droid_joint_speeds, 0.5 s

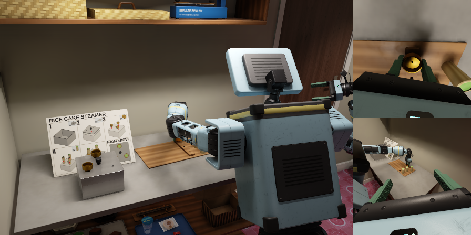R joints 42 59 63 132 -52 90 -17, 278 -347 1236, 59 77 -25, 80 -50 34, 110. L joints 105 20 -76 47 -106 89 25, 672 235 840, 0 1 -100, 0 -100 -1, 45. Torso joints 394. Base. Camera -856 716 1642, 88 -27 -38, -28 -96 4

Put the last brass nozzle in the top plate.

[0.00, 0.00, 0.00, 0.00, 0.00, 0.00, 0.00, 0.00, 0.09, 0.24, 0.06, 0.37, 0.06, 0.20, 0.39, 0.68, 0.000, 0.000, 0.000, 0.000]
